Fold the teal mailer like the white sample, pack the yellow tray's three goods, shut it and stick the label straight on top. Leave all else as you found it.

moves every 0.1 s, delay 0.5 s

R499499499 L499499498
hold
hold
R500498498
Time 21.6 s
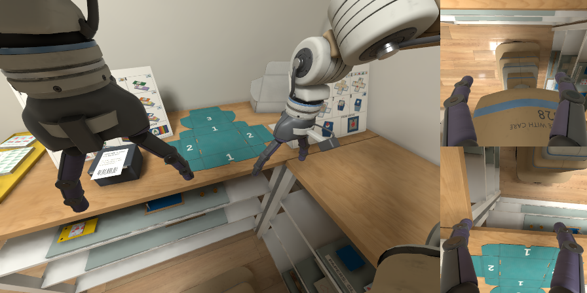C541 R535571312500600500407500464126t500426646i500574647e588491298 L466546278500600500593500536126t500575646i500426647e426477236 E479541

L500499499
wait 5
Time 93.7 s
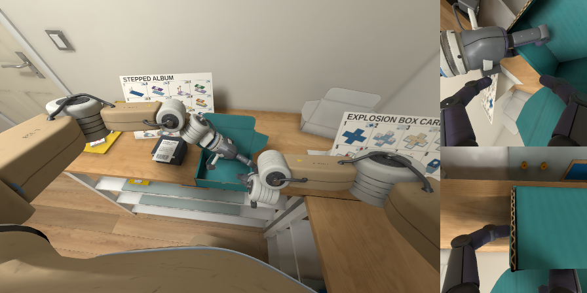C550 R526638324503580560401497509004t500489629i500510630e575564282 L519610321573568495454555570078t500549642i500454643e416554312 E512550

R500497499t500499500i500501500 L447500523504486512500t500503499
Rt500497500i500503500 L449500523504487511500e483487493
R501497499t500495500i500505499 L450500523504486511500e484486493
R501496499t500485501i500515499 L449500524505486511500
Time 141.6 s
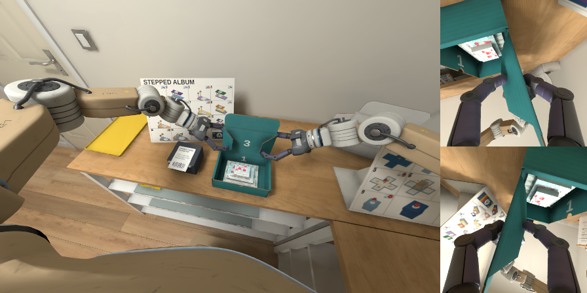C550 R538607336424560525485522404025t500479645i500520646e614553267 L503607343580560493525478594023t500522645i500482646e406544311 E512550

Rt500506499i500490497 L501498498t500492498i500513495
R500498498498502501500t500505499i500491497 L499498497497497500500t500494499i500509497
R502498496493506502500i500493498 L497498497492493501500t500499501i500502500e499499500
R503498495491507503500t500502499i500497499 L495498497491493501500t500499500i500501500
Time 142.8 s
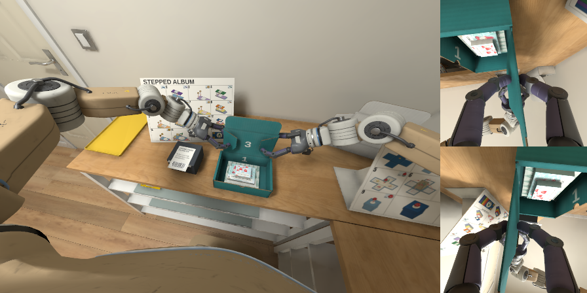C550 R538606336424560526476511404011t500486644i500513645e614553267 L503606343580560494516489598009t500515645i500489645e405544311 E512550

R528492499496501487500t500494501i500509501 L473492511502499514500t500505501
R522494498500497490500i500503501 L479494508504503509500
R510496498501497495500 L491496503502502504500t500500501
R502498498500499498500
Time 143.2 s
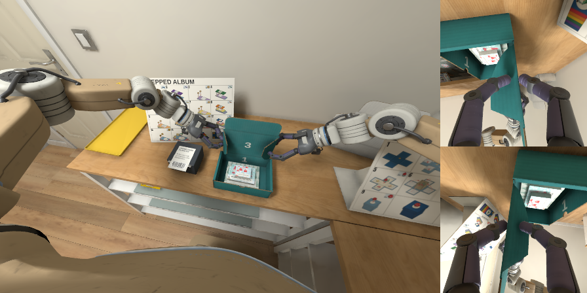C550 R545606333432570524478512403020t500481644i500518645e616548266 L495606343572570496517488598015t500518644i500487644e403538311 E512550

hold
hold
Li500499500
hold
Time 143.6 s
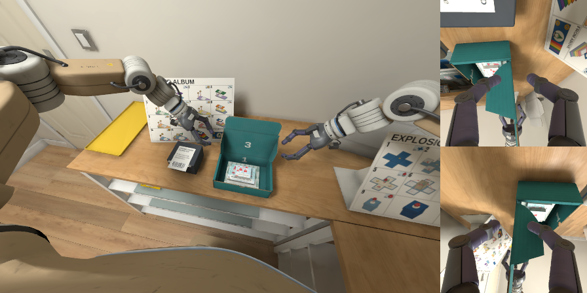C550 R556604333446582521476509403043t500471646i500530646e616540268 L485604348558582499516491598040t500529646i500472646e404530311 E512550

R498498499
hold
hold
hold
R499507488499499503500t500488500i500511500 L503485497
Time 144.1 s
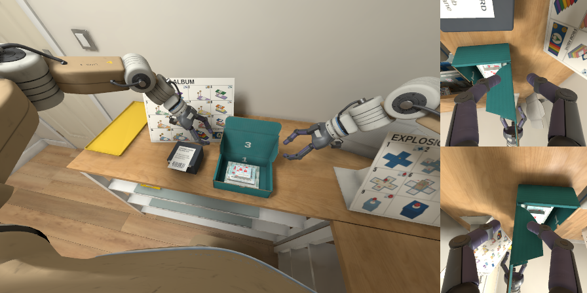C550 R557604333447582521477509403042t500471646i500529646e615539268 L484604348557582499516491598041t500529646i500472646e404530311 E512550

R497516477498498506500e510512489 L508470497501501500500
R494523468498498507500 L514459495505502497500t500501500
R489526466498498507500t500497500 L521455493509502493500t500495500i500504500
R483523474497498507500i500502500 L530461491510503492500
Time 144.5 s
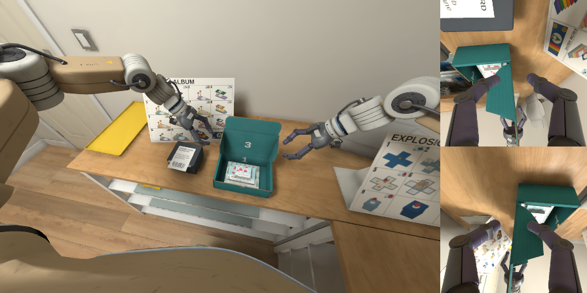C550 R557604333447582521477509403042t500471646i500529646e615539268 L484604348557582499516491598041t500529646i500471646e405530311 E512550

R480516487497498506500 L539471490510503492500t500495500i500504500
R485513495498499504500 L546482489511503492500t500495500i500504500e517498505
R492511499 L548489488511503491500i500504500
R496511499 L541493488511502491500i500504500
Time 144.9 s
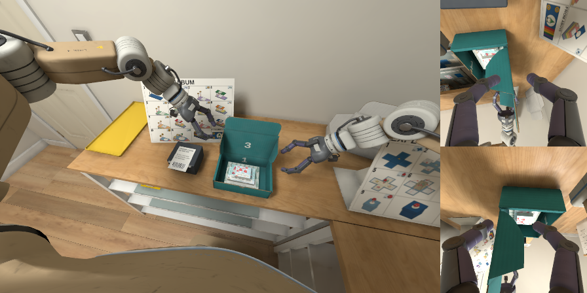C550 R554613323440579517478505402063t500459646i500539646e619545263 L489591347559580502517485597041t500529646i500471646e404525310 E512550

R498511499 L530495490510502491500t500496499i500505499
R500509498 L516497494506502494500t500488496i500515495
Lt500495500i500504500
Lt500498501i500501502
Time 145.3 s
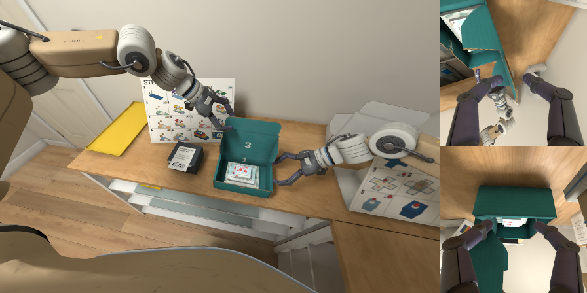C550 R548620318434574513480499402064t500459646i500540646e620552261 L507580343569572512519467592029t500522646i500476646e408522311 E512550

Rt500499501i500499502 Lt500500502i500499503
Lt500497501i500502501
Lt500496500i500505500
Rt500498501 Lt500495500i500505500
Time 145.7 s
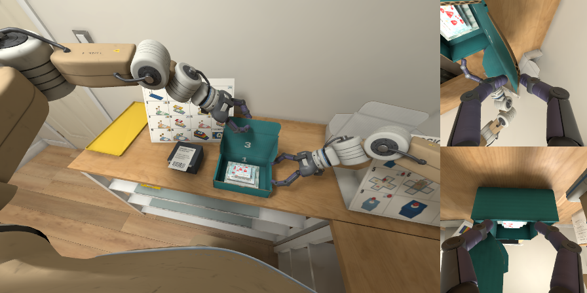C550 R547622319433573513480500402065t500459645i500541646e619554262 L519578341576563517518455587011t500514644i500486644e413525314 E512550

Lt500495500i500505500
Lt500495500i500505500
Ri500498502 Lt500496498i500507497
Lt500487493i500520489
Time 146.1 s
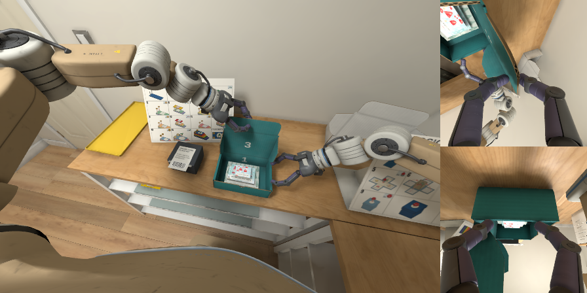C550 R547622319433573513480500402065t500460646i500541646e619554262 L519578341576563517518455588010t500512646i500486647e412526314 E512550

Rt500497501 Lt500479487i500531480
Lt500478486i500533479
Rt500497500 L499498500501500500500t500478487
hold
L499499500
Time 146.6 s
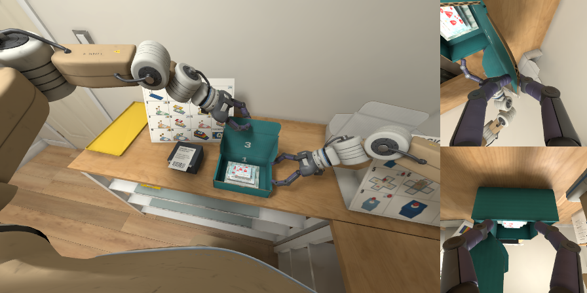C550 R547621319433573513480500402065t500460646i500541646e619554262 L519578341576563517518455588002t500508647i500490647e412526314 E512550

hold
Ri500499501 L499499499503500499500
L498501495515500497500
L497503489527500494500
